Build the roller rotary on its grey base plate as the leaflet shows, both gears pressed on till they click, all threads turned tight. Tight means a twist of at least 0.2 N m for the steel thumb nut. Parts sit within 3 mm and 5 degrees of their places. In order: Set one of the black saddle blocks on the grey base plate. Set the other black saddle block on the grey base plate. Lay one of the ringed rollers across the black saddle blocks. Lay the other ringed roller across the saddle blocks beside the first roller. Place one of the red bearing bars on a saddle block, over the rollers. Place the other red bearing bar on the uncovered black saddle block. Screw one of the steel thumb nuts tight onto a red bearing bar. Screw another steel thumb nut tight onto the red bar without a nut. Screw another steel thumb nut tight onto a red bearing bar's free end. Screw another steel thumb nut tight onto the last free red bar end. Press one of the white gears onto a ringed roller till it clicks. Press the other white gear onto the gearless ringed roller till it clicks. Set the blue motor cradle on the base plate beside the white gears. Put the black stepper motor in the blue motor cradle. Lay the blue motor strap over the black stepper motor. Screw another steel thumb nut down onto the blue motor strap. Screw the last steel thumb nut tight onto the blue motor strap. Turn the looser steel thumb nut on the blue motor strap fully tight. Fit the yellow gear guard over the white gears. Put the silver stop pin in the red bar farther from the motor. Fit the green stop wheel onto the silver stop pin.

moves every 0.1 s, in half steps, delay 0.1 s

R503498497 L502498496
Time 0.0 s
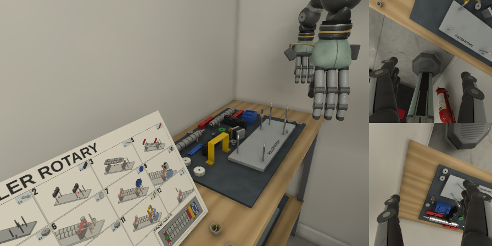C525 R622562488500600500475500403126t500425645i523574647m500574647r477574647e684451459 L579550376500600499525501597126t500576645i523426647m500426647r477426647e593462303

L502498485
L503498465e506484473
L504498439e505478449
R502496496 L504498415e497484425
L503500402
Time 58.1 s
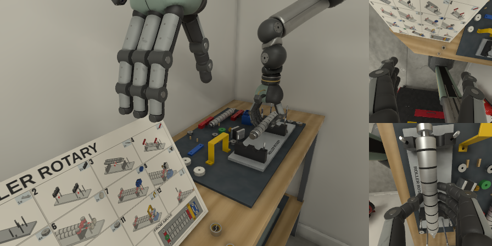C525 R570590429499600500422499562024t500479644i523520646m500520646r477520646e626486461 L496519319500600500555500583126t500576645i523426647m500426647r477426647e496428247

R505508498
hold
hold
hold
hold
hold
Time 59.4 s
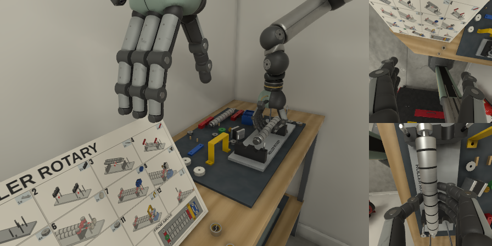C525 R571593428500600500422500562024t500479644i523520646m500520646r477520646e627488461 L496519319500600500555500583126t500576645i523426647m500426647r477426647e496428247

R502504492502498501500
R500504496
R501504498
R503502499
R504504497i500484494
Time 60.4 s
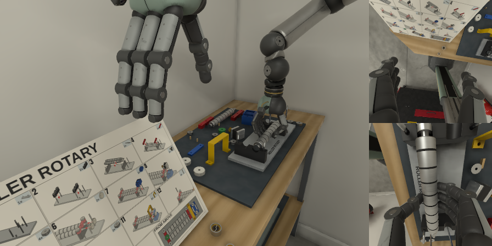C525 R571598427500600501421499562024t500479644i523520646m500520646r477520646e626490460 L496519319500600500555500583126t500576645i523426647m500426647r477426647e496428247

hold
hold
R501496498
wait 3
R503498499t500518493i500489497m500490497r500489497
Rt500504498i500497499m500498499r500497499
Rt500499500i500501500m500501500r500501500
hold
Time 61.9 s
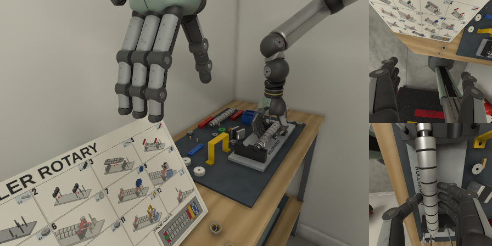C525 R571599427499600501421499562030t500475644i523523646m500523646r477523646e625490460 L496519319500600500555500583126t500576645i523426647m500426647r477426647e496428247

Rt500499500m500502500r500502500
R503494499t500499501i500502500m500502500r500502500
R503482499t500499501
R500466504
R494450519t500499500m500501500r500501500
R483448539t500498500i500501500m500501500r500502500
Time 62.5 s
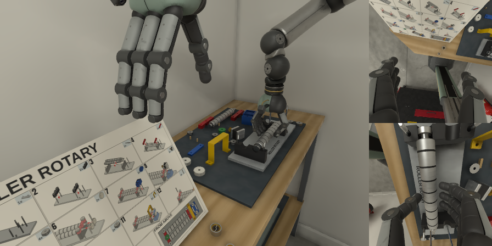C525 R571595428499600501421499562036t500473645i523526646m500526646r477526646e626489461 L496519319500600500555500583126t500576645i523426647m500426647r477426647e496428247

R470462570502500501500m500501500
R459478594503500502500
R456490604503502504500e487484502
R456494604504502505500e481486501
R455496605504500505500
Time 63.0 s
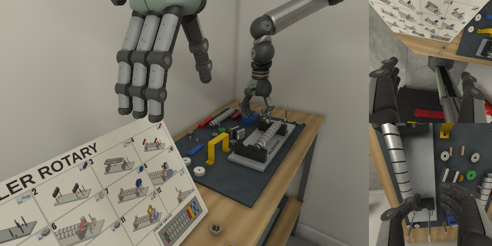C525 R562587447498600502422497562038t500471645i523527646m500527646r477528646e627483462 L496519319500600500555500583126t500576645i523426647m500426647r477426647e496428247

R455498601504500505500
R455500601504500505500
R456504604506500506500
R457512602506500506500
R461526595504502505500
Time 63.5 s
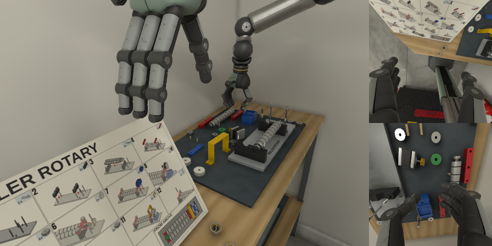C525 R548587479493600506422491562039t500471645i523527646m500527646r477528646e616483461 L496519319500600500555500583126t500576645i523426647m500426647r477426647e496428247

R466544577504502505500e426526477
R475554557
R486546538503500502500
R494530519503500502500
R499512506
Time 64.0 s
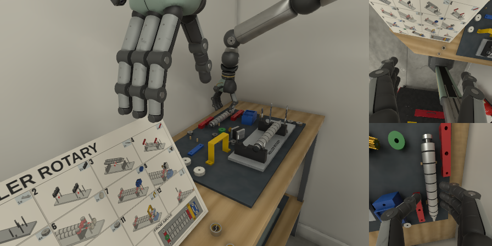C525 R541598496491599507423488562039t500471645i523527646m500527646r477528646e602490455 L496519319500600500555500583126t500576645i523426647m500426647r477426647e496428247

hold
hold
hold
hold
hold
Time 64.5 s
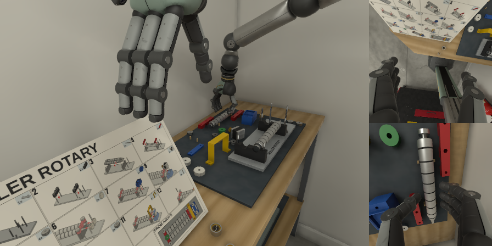C525 R540600497490599509423487562039t500471645i523527646m500527646r477528646e601491454 L496519319500600500555500583126t500576645i523426647m500426647r477426647e496428247

R502498497
hold
R504498497
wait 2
R501516498
R501534498
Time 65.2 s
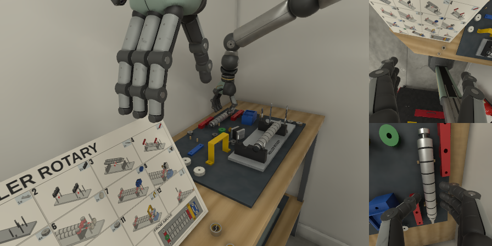C525 R540600497490599509423487562039t500471645i523527646m500527646r477528646e601491454 L496519319500600500555500583126t500576645i523426647m500426647r477426647e496428247

R503540499
R502534501499500502500t500501500i500499500m500499500r500499500
R503518499t500504500i500496500m500495500r500495500
hold
Rt500504500i500496500m500495500r500495500
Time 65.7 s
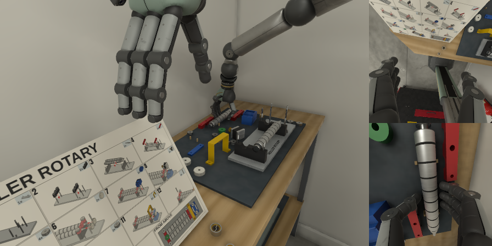C525 R540609497490599508423487562035t500472645i523525646m500525646r477525646e596497450 L496519319500600500555500583126t500576645i523426647m500426647r477426647e496428247

R504498497t500504500i500496500m500495500r500495500
Rt500504500i500496500r500496500
Rt500504500
Rt500510497i500496499m500495498r500495498
Rt500521492i500490497m500489496r500489496
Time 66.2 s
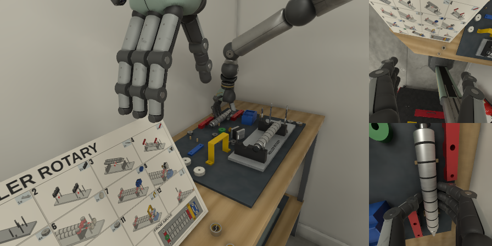C525 R540609497490599508423487562026t500477645i523521646m500520646r477521646e596497450 L496519319500600500555500583126t500576645i523426647m500426647r477426647e496428247

Rt500529486i500485495m500484494r500485494
R502494497t500527487i500486495r500486495
R501484498i500485495m500483495r500484495
R502466497498500499500t500526488
R505442491496500495500m500484494r500485495
R507420479493500492500t500525489i500486495m500484494
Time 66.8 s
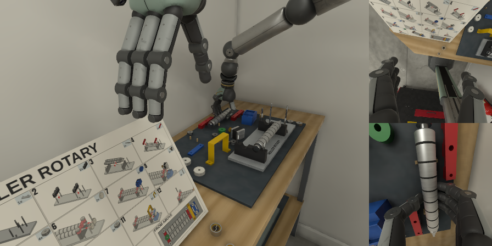C525 R540605497491599507423489562024t500479644i523520646m500520647r477520646e598493452 L496519319500600500555500583126t500576645i523426647m500426647r477426647e496428247

R513406464488500484500t500524489m500485494r500486495
R520400444481498476500t500523490i500487496m500486495
R527414423475498470500r500487496e456452492
R529436406475500468500t500522491e450454483
R537460397474500465500e442462477
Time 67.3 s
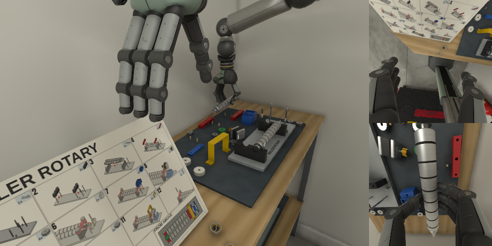C525 R545583483510599492422513561024t500479644i523520646m500520647r477520646e595480454 L496519319500600500555500583126t500576645i523426647m500426647r477426647e496428247

R539478389471500466500e437474469
R542492388471500466500e434486463
R542498388473500467500t500521491i500488496e433490460
R544508387475500468500e440500460
R543516394477500471500e452516462
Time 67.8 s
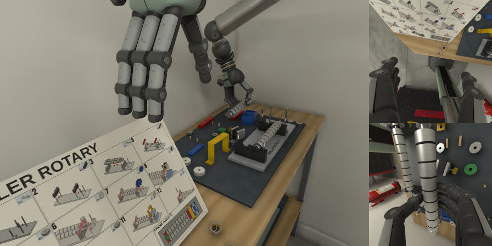C525 R556580454539586469432550553024t500479644i523520646m500520647r477520646e581475447 L496519319500600500555500583126t500576645i523426647m500426647r477426647e496428247

R536536410481500476500e457542458
R528552433486500483500e463560456
R517552461
R508540486
R504520497500500500500
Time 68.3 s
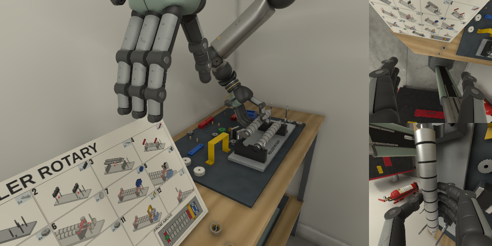C525 R563591436552575459441566546024t500479644i523520646m500520647r477520646e574486439 L495519318500600500555500583126t500576645i523426647m500426647r477426647e496428247

hold
R503496499
hold
hold
hold
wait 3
